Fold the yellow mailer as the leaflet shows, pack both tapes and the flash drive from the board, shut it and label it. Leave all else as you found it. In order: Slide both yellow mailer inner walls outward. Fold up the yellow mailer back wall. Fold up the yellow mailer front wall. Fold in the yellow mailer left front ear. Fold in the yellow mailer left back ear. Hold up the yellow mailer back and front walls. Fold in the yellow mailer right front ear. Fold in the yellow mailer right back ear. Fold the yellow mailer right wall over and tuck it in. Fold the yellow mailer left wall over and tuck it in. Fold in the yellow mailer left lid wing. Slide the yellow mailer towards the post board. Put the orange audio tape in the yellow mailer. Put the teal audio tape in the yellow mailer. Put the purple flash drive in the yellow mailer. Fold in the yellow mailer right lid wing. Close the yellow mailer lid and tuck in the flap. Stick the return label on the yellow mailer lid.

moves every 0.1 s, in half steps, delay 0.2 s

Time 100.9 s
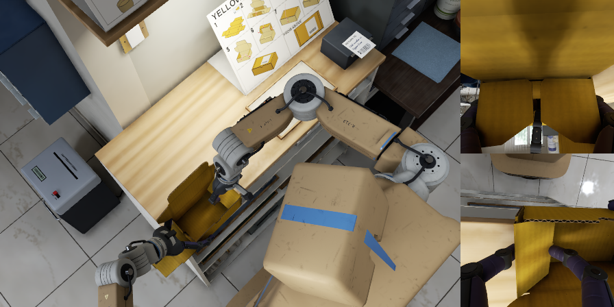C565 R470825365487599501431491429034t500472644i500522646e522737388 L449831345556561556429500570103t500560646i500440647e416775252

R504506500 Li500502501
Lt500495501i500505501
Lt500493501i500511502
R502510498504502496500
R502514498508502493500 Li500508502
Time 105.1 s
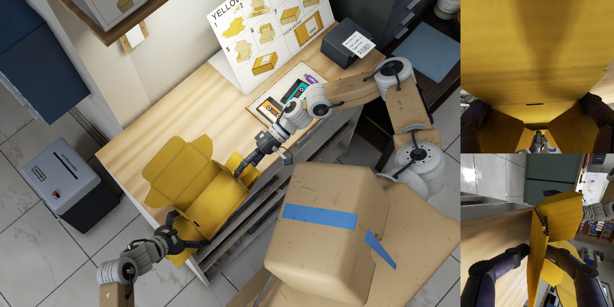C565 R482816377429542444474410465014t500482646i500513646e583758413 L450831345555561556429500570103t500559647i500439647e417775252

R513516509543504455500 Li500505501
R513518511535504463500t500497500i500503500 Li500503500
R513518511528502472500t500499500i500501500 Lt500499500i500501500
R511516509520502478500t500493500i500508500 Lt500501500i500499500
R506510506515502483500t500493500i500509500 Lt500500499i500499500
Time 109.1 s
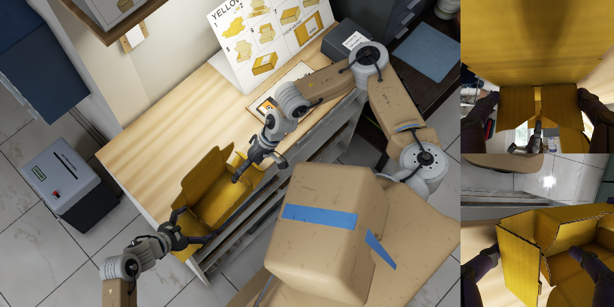C565 R486824382458588477440454435083t500450646i500549646e565745415 L452830348555562556429500570100t500559649i500443650e417776255

Lt500481500i500529498
Lt500485501i500523500
R502496500498500502500t500499500i500496500e504494502 Lt500490501i500515501
R503486514475504516500t500504500i500493500 Lt500494501i500508501
R502470532450510534500t500511500i500484500 Lt500497500i500504500
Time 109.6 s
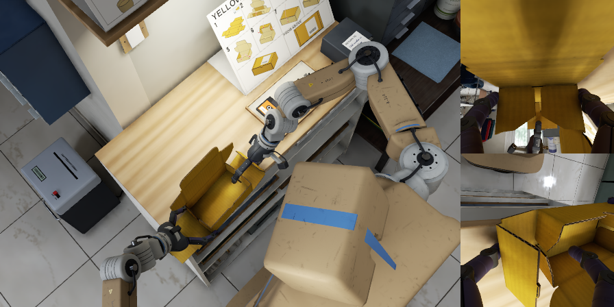C565 R486824382457587476440453435082t500450646i500549646e565744415 L452830347555562556429500570100t500560647i500443648e417776254

R499462540445526540500t500519499i500475497 Lt500498500i500502500
R492464533456544531500t500523497i500469494 Lt500498500i500502500
R483472515471564510500t500518497i500477495 Lt500495500i500505500
R478480502483574489500t500499501i500503502
R475486490490570477500t500496502i500515505e462492503
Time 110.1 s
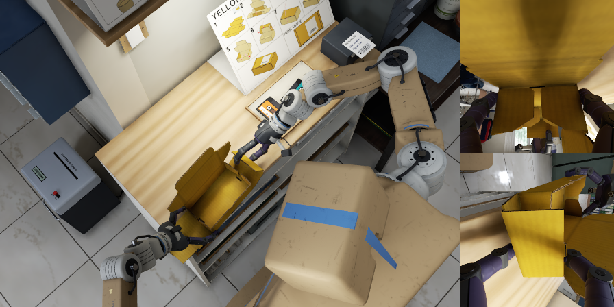C565 R483816388430563466441423476030t500472644i500518642e585753415 L452830348555562556429500570104t500561647i500441647e417776254

R477490482496558472500t500498503i500514505 Lt500496501i500505500
R478490480496542472500t500503501i500504501 Li500504500
R480492479492526473500t500503500i500494499 Lt500498500i500504500
R483496481494514476500t500509497i500482495 Lt500498500i500503500
R487496483501510482500t500516495i500475492 Lt500499500i500503501
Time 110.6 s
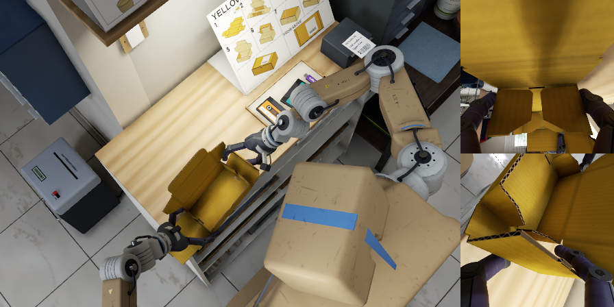C565 R478815386437577493422438512044t500468647i500529647e571749415 L452830347555562556429500570105t500561646i500439646e417776254

R493496488i500481494 Li500503501
Ri500492499 Li500503501
R502498496t500505500i500502504
Rt500501501i500506504 Lt500498500i500505501
Ri500505503 Lt500497500
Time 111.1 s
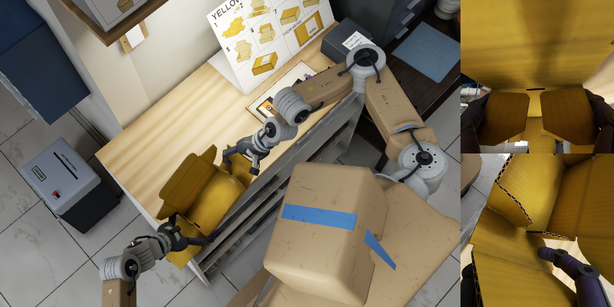C565 R476815384443582496418444515011t500481643i500509642e563746414 L452830347556562556429500571106t500561646i500438646e417776254

Rt500499501i500504502
R502498496500500500500t500498501i500504502
Rt500498501i500502501 Lt500498501
Rt500498501i500502500 Li500504501
Lt500499501i500503501
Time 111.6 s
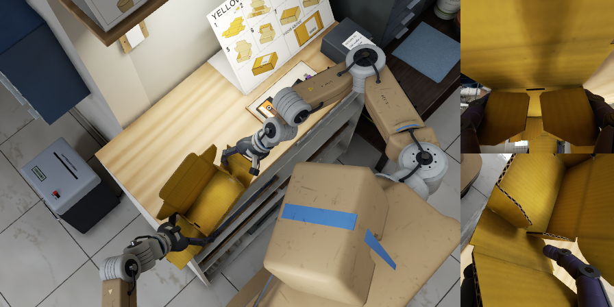C565 R476815384443582496418444515020t500479645i500516646e562746414 L452830347556562556429500571105t500561646i500439646e417776254

Rt500499500
Ri500501500
Lt500498500i500504501
Lt500497500i500507501
Ri500501500
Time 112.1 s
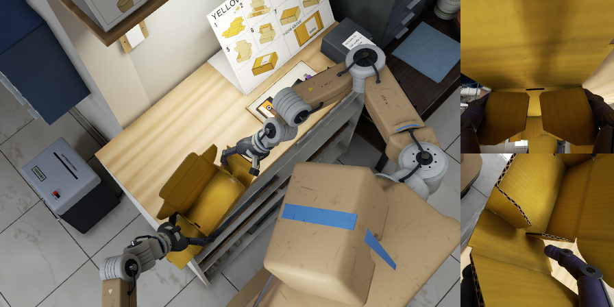C565 R476815384443582496418444515024t500477646i500517646e562746414 L452830347556562556429500571106t500561646i500438646e417776255

hold
Li500505501
Lt500498501i500504501
R506506506503492510500t500499500i500501500 Lt500499501i500503501
R517518515506480524500t500500501i500503500
R528528520510456531500t500494500i500510500 Lt500499500i500502501
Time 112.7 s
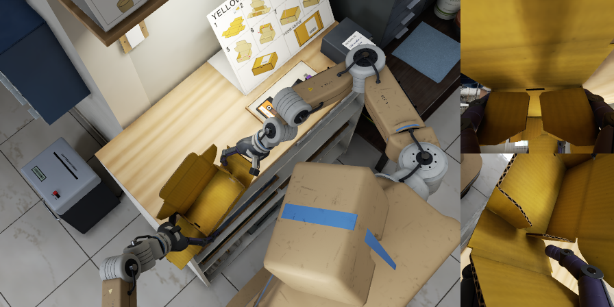C565 R476815384443582495419444515025t500477646i500518646e564747414 L452830347556562556429500571105t500561646i500439646e417776255

R533530516515432533500t500497500i500507501 Li500503501
R529524510516420527500t500489500i500514501 Lt500497500i500505501
R524520504515418519500t500494500i500507500e506494502 Lt500496500i500507501
R518512501513430511500t500489500i500513500e476482504 Lt500495501i500508501
R514506497512448505500
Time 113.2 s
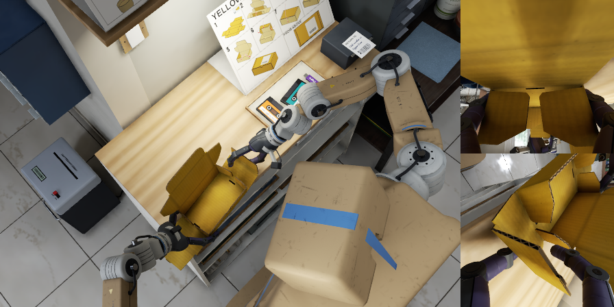C565 R482822386434569470438427470043t500469646i500529647e580753415 L452830347555562556429500570105t500561646i500439646e417776255

R510500495510466503500 Lt500496501i500506501
Lt500497501i500505501
Li500504501
R502498498 Li500503501
Rt500501500i500499500 Lt500498500
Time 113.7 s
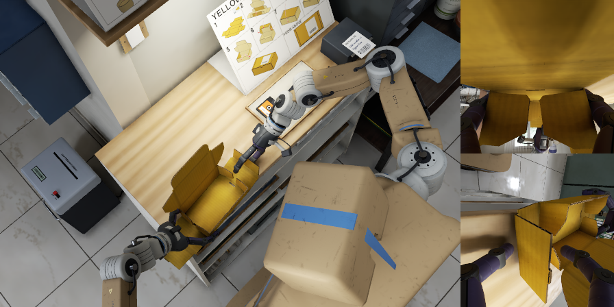C565 R485823386443569455455428447062t500461646i500539647e576751415 L452830347555562556429500570105t500561646i500440646e417776255

R506484504500496506500t500503500i500495500 L502500498
R511462513499492516500t500507499i500490499 L502504498t500497500i500507501
R522456526490490523500t500505500i500495500 L502506498t500496501
R535468541480494526500t500501500i500499500 L502506498
R537494543476496524500t500504500i500494499 L502504500t500492501i500512501
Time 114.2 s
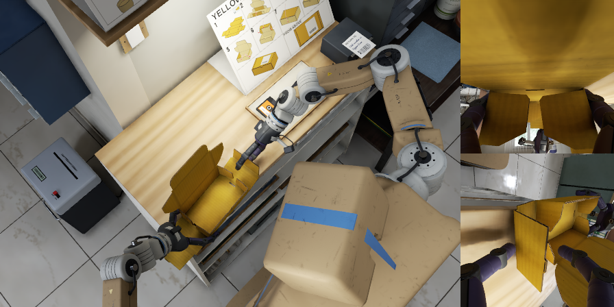C565 R487818389439563451464423447050t500466646i500532646e582750416 L452831347556562556429500570105t500561646i500440647e417776255

R533518534479498520500t500504500i500497500 Lt500488501i500518501
R517532517487498511500i500494499 Lt500488501
R502530500494500506500t500500501i500500501 Lt500487501i500518501
R498520494t500504499i500494499 Lt500488501
R500508494t500501500i500501501
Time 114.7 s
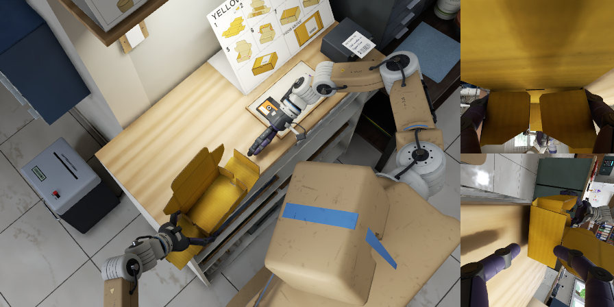C565 R492821395433546442476412458042t500470646i500528646e585757414 L452832348555562556429500570102t500560646i500441646e418777255

R500500496500500500500
hold
Ri500501500
R493498488498500500500
R480502473496500500500
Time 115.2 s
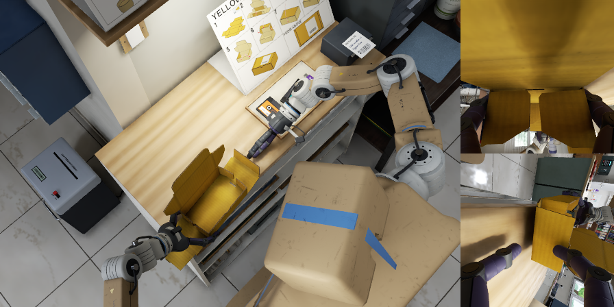C565 R492823395433545442477412458041t500471646i500529647e585758414 L452832348555562556429500570101t500559646i500441646e418777255

R469500462494498502500
R467494458494498504500
R471486460498500502500
R475480466504502496500
R478474470511502489500
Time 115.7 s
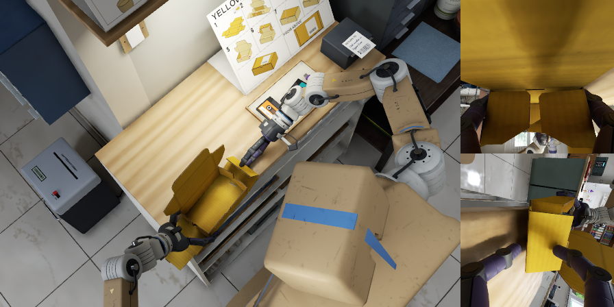C565 R485822387433542439478410462041t500471646i500528646e581761413 L452832348555562556429500570102t500559646i500441646e418777255

R478474472517502485500i500499500
R478478470525502480500t500503499i500495499e465460511
R478482470528502474500t500508498i500488497e449450510
R478486470536502467500t500516496i500479493
R478490470545504460500t500515496i500480493
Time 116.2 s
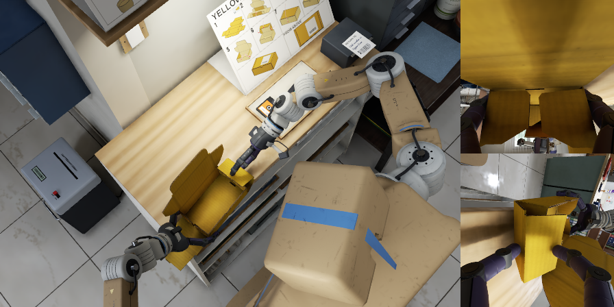C565 R479818380439561449465422449036t500472645i500524646e575753415 L452832347555562556429500570102t500559646i500441646e418777255

R482494475543504465500t500510498i500489497
R489496483532504473500t500503500i500501502
R495498490519502483500t500501501i500505504
Rt500502501i500503503
Rt500503500i500500501
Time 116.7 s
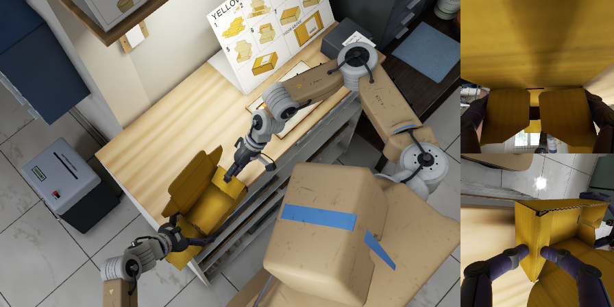C565 R476818375457586473447452431015t500481644i500513643e555741412 L452832347556562556429500571101t500559646i500441646e417777255

Ri500497499
Ri500498500
R500500496504500494500t500501500i500499500
R495506492511500481500
R493510490522500472500t500501500
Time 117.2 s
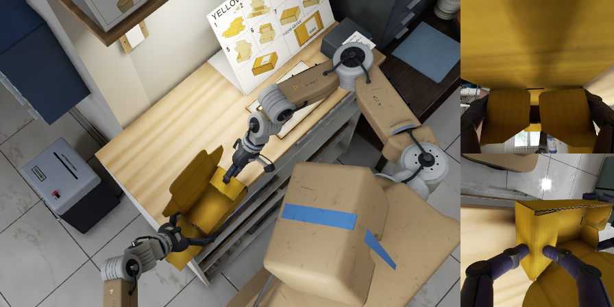C565 R476818375459588474445454430016t500481645i500514645e553740411 L452832347555562556429500570101t500559646i500441646e417777255

R493514488534502467500t500499501i500504502
R493516488538504467500t500503499i500499500
R495518490538504469500t500507498i500494498
R497518492532502473500i500491497
R499518492527502480500t500509497i500492497e430490427
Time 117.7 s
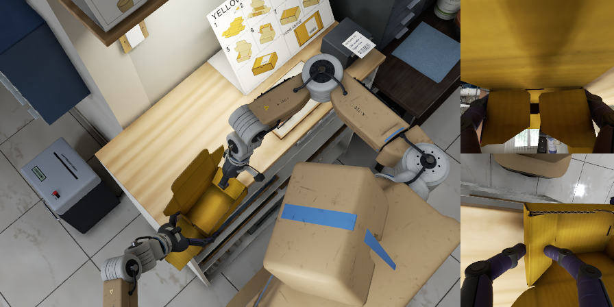C565 R475822374484599500436489424019t500479646i500515645e530734397 L452832347555562556429500570101t500559646i500441646e417777255

R500514494515502487500t500509497i500494498e458492445
R502508496508500493500t500510497
Rt500510497i500495499
R502504496t500511497
Rt500510497
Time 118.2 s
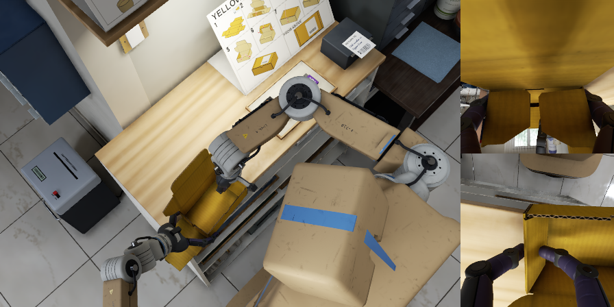C565 R474824374495599513435507424012t500481645i500509643e521732386 L452832347556562556429500570101t500559646i500441646e417777255

Ri500496499
R502508496t500514495i500491497
R504516498500500500500t500515494i500490496
R506522500t500516494i500489496
R506526500t500516494i500489496
R506528502t500516494i500489496
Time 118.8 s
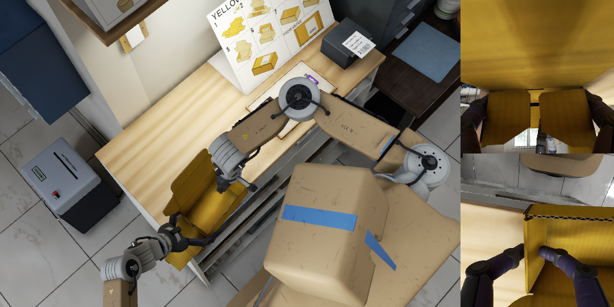C565 R475825374495599514435507424010t500482645i500508642e521733386 L452832347556562556429501570101t500559646i500441646e417776255

R506526502t500516493i500488495
R506524500
R508522499
R508520499
hold
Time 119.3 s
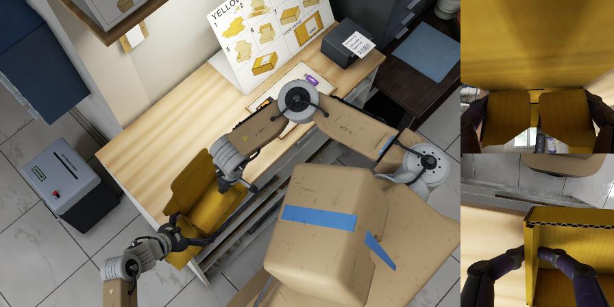C565 R475830375495599514435507424004t500485643i500506641e521735386 L452832347556562555429501570101t500559646i500441646e417776255

hold
Lt500492501i500513502
Lt500498501i500504501
Lt500501500i500499500
Lt500503500i500497500
Lt500505500i500495500
Lt500506500i500495500
Lt500503500
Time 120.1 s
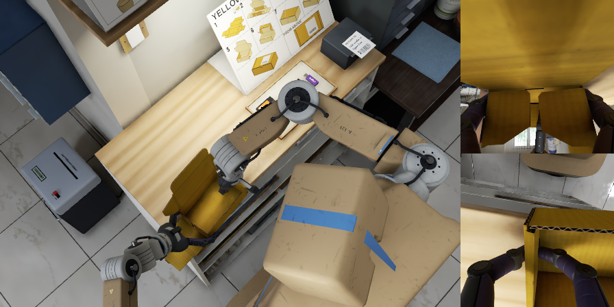C565 R475830375495599514435507424003t500486643i500506641e521736387 L452832347556562556429500570108t500563646i500437646e418777255

Li500499501
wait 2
L498496494i500501500
L485494481
L471488464500498500500
L466476448502490498500
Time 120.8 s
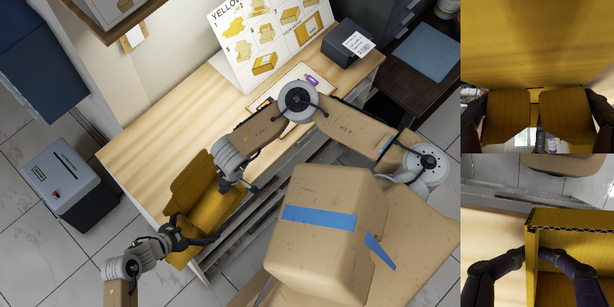C565 R475830375495599514435507424003t500486643i500506641e521736387 L451832347555562556429500570114t500566646i500435647e417776253

L470462442504484498500t500493500i500506500
Ri500489497 L486444447t500488500i500511500
L505428460502496498500i500511500
L527426484t500493500i500511500
L541438509t500496500i500511500
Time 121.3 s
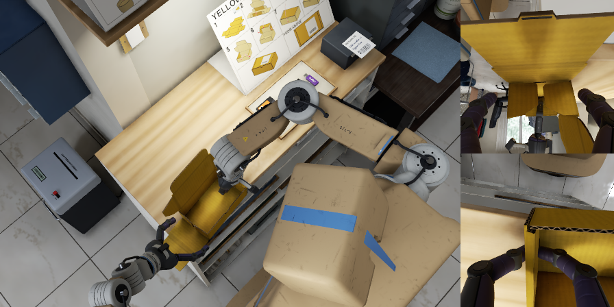C565 R475830375495599514435507424003t500486643i500507642e521736387 L444823334551560561423499564098t500557646i500442647e414770236

L549460538502502498500t500496500i500511500
L555484560t500494500i500512500
L558496572t500493500i500512500
L556498574t500492500i500512500
L554500574502500500500t500492500i500512500
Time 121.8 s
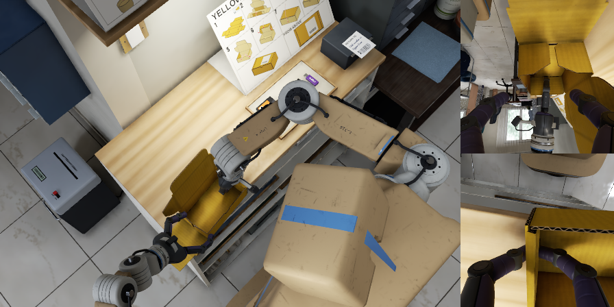C565 R475831375495599514435507424003t500487642i500507642e521736387 L455812341552559561424500565074t500549646i500458647e414772246

L552502574t500492500i500512500
L552504576502498500500t500489500i500505500
L552504576t500488500i500505500
L552504574502498500500t500488500
L547506567t500497499i500508498
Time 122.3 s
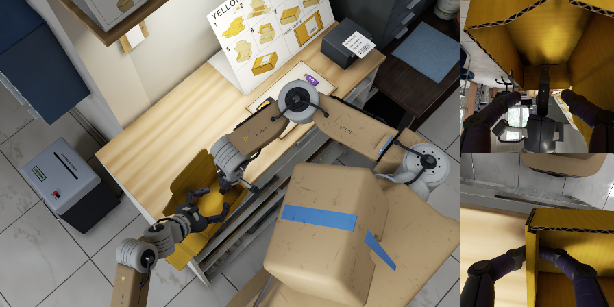C565 R475831375495599514435507424003t500487642i500507642e521736387 L468814361553558562424500565046t500536646i500472647e421777267

R504508498 L535506543t500492497i500517495
L520506523t500498500i500501500
Rt500511496i500487495 L506504506i500496501
L502500500500500500500
L502498498i500495501
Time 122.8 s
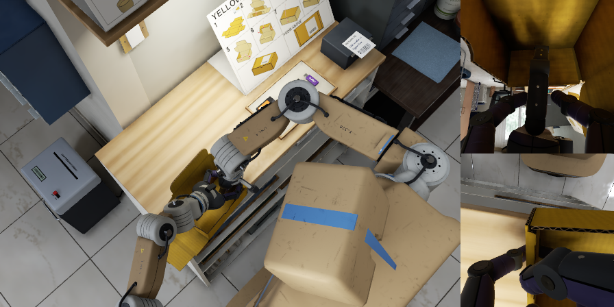C565 R475831375495599514435507424003t500487642i500507642e521736386 L477816373553558563424500564026t500525645i500482645e426778277

hold
L502500498
L500506498
L500512498
L502516500
